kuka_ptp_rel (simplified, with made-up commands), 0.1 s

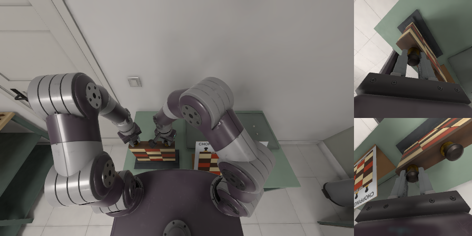R joints -44 19 24 108 -2 29 70, 316 55 302, 2 -1 -100, 40 92 0, 27. L joints 9 3 35 121 -1 24 -145, 314 230 300, -4 0 -100, 68 -74 -2, 28. Torso joints 896. Base. Head 0 54. Camera 15 2 942, 58 0 -81, 0 -100 0

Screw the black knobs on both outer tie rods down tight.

R: PTP_REL {A1 -0.16, A2 -0.03, A3 0.08, A4 -0.07, A5 -0.27, A6 0.02, A7 6.32}
R: GRIP(0.0)
L: PTP_REL {A1 -0.10, A2 -0.05, A3 0.02, A4 0.07, A5 -0.41, A6 -0.12, A7 -5.60}
L: GRIP(0.5)
